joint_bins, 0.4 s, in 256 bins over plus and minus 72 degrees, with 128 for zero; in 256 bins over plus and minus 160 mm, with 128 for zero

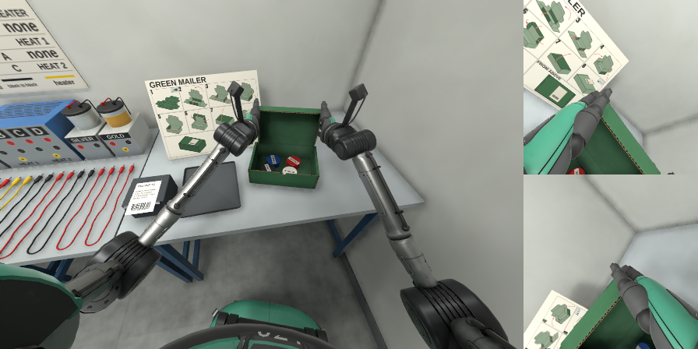R joints 32 15 -24 103 14 -48 109, 640 -34 216, 51 84 -17, 79 -54 -29, 31, tips 55 104 74, 27 144 95, 4 154 101, -18 147 95, -40 127 80. L joints 33 18 -30 106 5 -50 122, 635 37 218, 58 -79 -17, -74 -61 29, 32, tips 57 -103 74, 27 -145 95, 4 -155 100, -18 -147 93, -40 -124 84. Torso joints 257. Base. Head 8 42. Camera 130 12 508, 66 10 -75, 14 -99 -2

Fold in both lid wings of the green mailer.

130 124 128 128 125 119 132 75 128 128 128 128 125 131 128 128 128 128 126 130 127 128 126 130 130 128 129 138 123 125 74 129 128 128 128 129 129 128 129 129 128 128 128 128 127 127 128 128 128 128 128 128
